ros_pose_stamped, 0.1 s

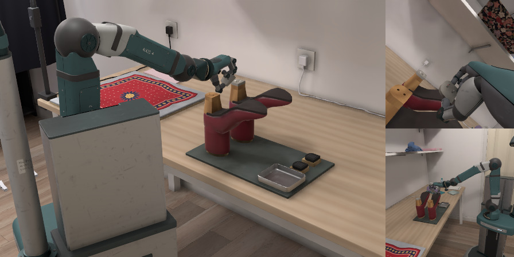R 243 -517 275, 17 -55 -82, 25 -78 57, 23, tips 17 21 106, 17 73 108, 6 44 65. Base. Camera -1087 276 852, 81 -40 -43, -46 -89 -4
pose: {position: {x: 0.2430, y: -0.5169, z: 0.2752}, orientation: {x: 0.942, y: 0.149, z: 0.045, w: 0.298}}
gripper: {position: 0.0227}
thumb: {thumb_x: 0.0168, thumb_y: 0.0205, thumb_z: 0.1062}
index: {index_x: 0.0170, index_y: 0.0727, index_z: 0.1076}
middle: {middle_x: 0.0064, middle_y: 0.0437, middle_z: 0.0651}
base: {forward: 0.0000, left: 0.0000, turn_left: 0.000}

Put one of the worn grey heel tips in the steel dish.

pose: {position: {x: 0.2427, y: -0.5169, z: 0.2752}, orientation: {x: 0.942, y: 0.149, z: 0.045, w: 0.298}}
gripper: {position: 0.0081}
thumb: {thumb_x: 0.0169, thumb_y: 0.0229, thumb_z: 0.1054}
index: {index_x: 0.0175, index_y: 0.0688, index_z: 0.1067}
middle: {middle_x: 0.0064, middle_y: 0.0438, middle_z: 0.0657}
base: {forward: -0.0544, left: 0.0000, turn_left: 0.000}
